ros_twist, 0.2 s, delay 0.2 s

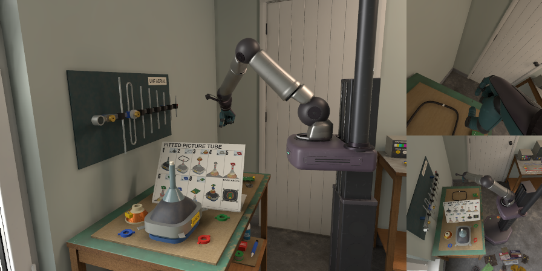R 480 -419 304, 19 -5 -98, -21 -98 1, 16, tips 17 25 106, 17 69 108, 6 44 74, -10 40 66, -21 39 60. Base. Camera 244 1130 552, 22 -96 -18, -98 -22 -3

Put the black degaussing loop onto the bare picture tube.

twist: {linear: {x: 0.053, y: -0.064, z: -0.045}, angular: {x: 0.01, y: 0.18, z: 0.14}}
gripper: {position: 0.016}
thumb: {thumb_x: 0.000, thumb_y: 0.000, thumb_z: 0.000}
index: {index_x: 0.000, index_y: 0.000, index_z: 0.000}
middle: {middle_x: 0.000, middle_y: 0.000, middle_z: 0.000}
ring: {ring_x: 0.000, ring_y: 0.000, ring_z: 0.000}
little: {little_x: 0.000, little_y: 0.000, little_z: 0.000}
cmd_vel: {linear: {x: 0.000, y: 0.000}, angular: {z: 0.00}}
